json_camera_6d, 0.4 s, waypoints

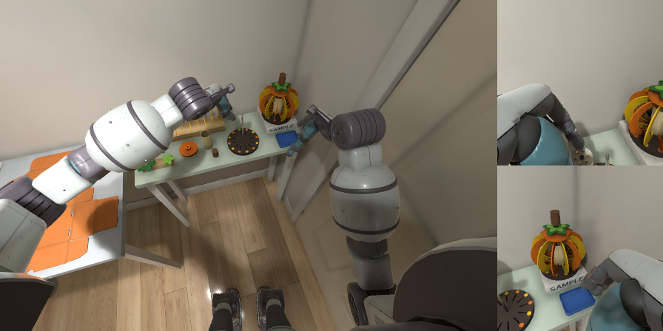R 164 -94 691, -47 37 80, 41 -72 56, 119, tips 21 -14 152, 30 130 154, 6 130 155. L -68 -196 751, 42 33 85, 30 83 -47, 12, tips 21 -36 153, 23 -82 155, 9 -54 84. Base. Camera 758, 0 -51 -86
{"right": {"position": [0.164, -0.094, 0.691], "rotation": [-0.786, -0.590, -0.186, 0.406, -0.719, 0.564], "gripper": 0.119, "thumb": [0.021, -0.014, 0.152], "index": [0.030, 0.130, 0.154], "middle": [0.006, 0.130, 0.155]}, "left": {"position": [-0.068, -0.196, 0.751], "rotation": [0.860, -0.447, -0.247, 0.296, 0.830, -0.472], "gripper": 0.012, "thumb": [0.021, -0.036, 0.153], "index": [0.023, -0.082, 0.155], "middle": [0.009, -0.054, 0.084]}, "base": [0.000, 0.000, 0.000]}

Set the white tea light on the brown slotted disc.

{"right": {"position": [0.164, -0.094, 0.691], "rotation": [-0.785, -0.590, -0.186, 0.406, -0.718, 0.565], "gripper": 0.119, "thumb": [0.021, -0.014, 0.152], "index": [0.030, 0.130, 0.154], "middle": [0.006, 0.130, 0.155]}, "left": {"position": [-0.030, -0.218, 0.757], "rotation": [0.891, -0.257, -0.375, 0.041, 0.867, -0.498], "gripper": 0.000, "thumb": [0.023, -0.041, 0.152], "index": [0.024, -0.077, 0.154], "middle": [0.009, -0.054, 0.084]}, "base": [0.000, 0.000, 0.000]}
